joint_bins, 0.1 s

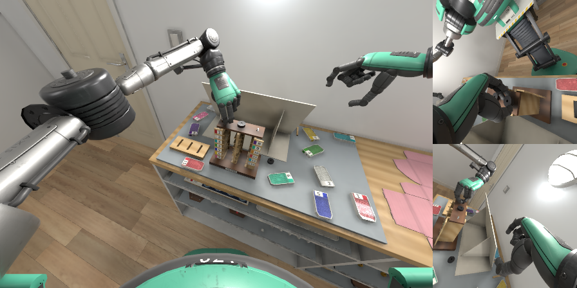R joints 96 93 -81 109 120 -50 -31, 469 -340 340, 28 22 -94, 72 60 35, 41, tips 15 9 117, 15 86 118, 6 44 75, -10 40 66, -22 39 59. L joints 91 3 -81 41 120 -104 -120, 505 -31 232, 8 -20 -98, 94 34 1, 19, tips 15 -28 124, 23 -63 125, 7 -62 125, -10 -43 56, -22 -41 51. Torso joints 333. Base. Head 0 45. Camera 101 -1 539, 67 0 -74, 0 -100 0

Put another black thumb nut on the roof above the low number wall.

128 128 128 128 128 128 128 110 128 128 128 128 128 128 128 128 128 128 128 128 128 128 128 128 128 128 128 128 128 128 49 128 131 128 128 126 128 128 126 128 128 128 128 128 128 128 128 128 128 128 128 128
